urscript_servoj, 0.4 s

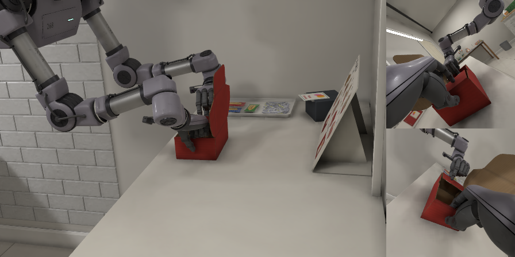R joints 19 -3 90 48 -93 -69, 512 -90 46, 5 26 -97, 18 95 26, 0, tips 15 39 124, 21 53 125, 5 44 63, -12 43 55, -28 40 51. L joints 17 7 86 83 -87 -82, 502 81 77, 13 -63 -76, -1 77 -64, 21, tips 14 -20 124, 22 -68 126, 5 -43 74, -11 -41 66, -27 -38 59. Torso joints 477. Base. Camera 932 -1390 588, -29 90 -34, 96 28 -8
servoj([0.3246, -0.0569, 1.5678, 0.8309, -1.6212, -1.2035]) # right
rq_move(255) # right
set_thumb([0.015, 0.039, 0.124]) # right
set_index([0.021, 0.053, 0.125]) # right
set_middle([0.005, 0.044, 0.063]) # right
set_ring([-0.012, 0.043, 0.055]) # right
set_little([-0.028, 0.040, 0.051]) # right
servoj([0.2938, 0.1200, 1.4959, 1.4441, -1.5192, -1.4278]) # left
rq_move(200) # left
set_thumb([0.014, -0.020, 0.124]) # left
set_index([0.022, -0.068, 0.126]) # left
set_middle([0.005, -0.043, 0.074]) # left
set_ring([-0.011, -0.041, 0.066]) # left
set_little([-0.027, -0.038, 0.059]) # left
set_torso([0.477])
set_base([0.000, 0.000, 0.0000])

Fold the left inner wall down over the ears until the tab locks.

servoj([0.3183, -0.0584, 1.5559, 0.8281, -1.6148, -1.2138]) # right
set_thumb([0.018, 0.056, 0.117]) # right
set_index([0.019, 0.031, 0.114]) # right
set_middle([0.005, 0.045, 0.063]) # right
set_little([-0.027, 0.040, 0.051]) # right
servoj([0.3302, 0.0302, 1.5319, 1.1374, -1.6421, -1.3283]) # left
rq_move(239) # left
set_thumb([0.015, -0.031, 0.123]) # left
set_index([0.021, -0.059, 0.124]) # left
set_middle([0.005, -0.043, 0.072]) # left
set_ring([-0.011, -0.041, 0.064]) # left
set_little([-0.027, -0.038, 0.058]) # left
set_base([0.000, 0.000, 0.0001])
